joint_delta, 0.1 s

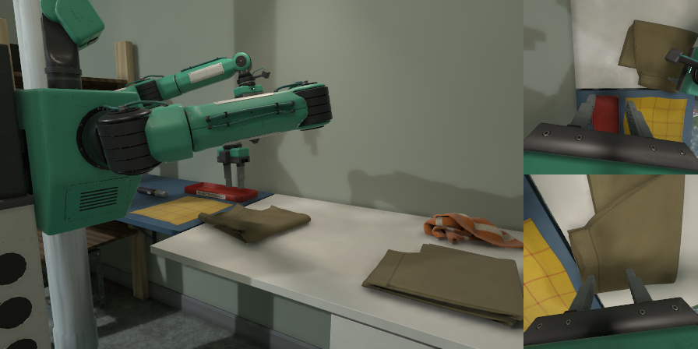R joints 102 30 -100 110 97 -87 83, 516 -94 129, 0 -8 -100, -7 -99 8, 51. L joints 106 10 -82 59 102 -94 -42, 713 -7 336, 9 -22 -97, -99 5 -10, 50. Torso joints 535. Base. Camera -281 -897 383, 74 64 -19, 65 -76 0

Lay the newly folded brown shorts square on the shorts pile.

R487599510536498556443505 L501500500499500499500500 T499 B500500500
